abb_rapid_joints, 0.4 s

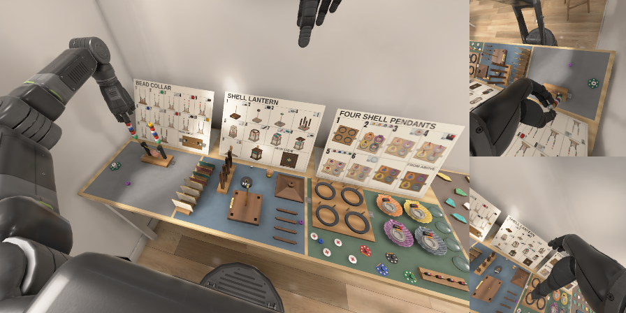R joints 128 15 -78 83 -91 102 -112, 438 -1 579, 0 0 -100, 100 0 0, 96, tips 15 -12 123, 21 106 124, 4 106 125, -13 107 122, -28 104 102. L joints 87 57 -75 47 85 -103 -142, 493 580 254, 33 37 -87, 58 65 49, 13, tips 16 -33 124, 24 -60 126, 6 -60 125, -10 -42 56, -22 -42 51. Torso joints 349. Base. Head 15 49. Camera 72 23 657, 63 17 -76, 25 -97 0
T_ROB_R: MoveAbsJ [128.0,14.5,-78.5,82.8,-90.9,101.7,-111.8], vmax, fine, tool0;
T_ROB_R: g_MoveTo 96.0;
T_ROB_R: Set_thumb [15.0,-12.1,123.1];
T_ROB_R: Set_index [21.1,105.7,124.2];
T_ROB_R: Set_middle [4.0,106.3,125.3];
T_ROB_R: Set_ring [-12.5,106.7,121.6];
T_ROB_R: Set_little [-28.1,104.4,102.2];
T_ROB_L: MoveAbsJ [87.0,57.1,-75.4,47.1,85.1,-102.9,-142.0], vmax, fine, tool0;
T_ROB_L: g_MoveTo 12.5;
T_ROB_L: Set_thumb [15.9,-32.8,124.5];
T_ROB_L: Set_index [24.4,-60.3,125.6];
T_ROB_L: Set_middle [6.1,-60.4,124.8];
T_ROB_L: Set_ring [-10.1,-42.1,56.0];
T_ROB_L: Set_little [-22.0,-41.6,51.0];
Set_torso [348.9];
Set_base [0.0,0.0,0.0];
Set_head [14.8,49.1];

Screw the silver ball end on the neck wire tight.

T_ROB_R: MoveAbsJ [128.1,14.5,-78.4,82.9,-90.9,101.7,-111.7], vmax, fine, tool0;
T_ROB_R: Set_thumb [14.9,-12.0,123.1];
T_ROB_L: MoveAbsJ [86.4,52.9,-70.6,38.4,82.9,-98.6,-95.3], vmax, fine, tool0;
T_ROB_L: g_MoveTo 16.7;
T_ROB_L: Set_thumb [16.0,-31.0,123.9];
T_ROB_L: Set_index [24.4,-62.7,125.6];
T_ROB_L: Set_middle [6.0,-61.6,124.9];
T_ROB_L: Set_ring [-10.2,-41.6,57.9];
T_ROB_L: Set_little [-21.8,-41.1,52.9];
Set_base [0.0,-0.2,0.0];
Set_head [14.7,49.0];
